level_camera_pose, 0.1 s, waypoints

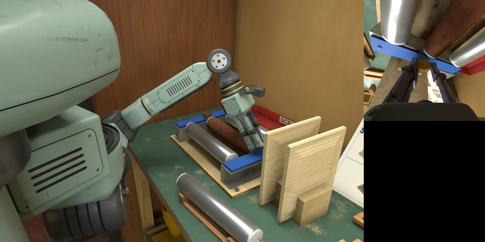R 194 373 648, 40 87 -29, 59 0 81, 29. Base. Camera 477, -2 42 91, 100 6 0
R548593412540587471559500581029 B500500500

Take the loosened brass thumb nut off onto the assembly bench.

R540587412540587472529517594000
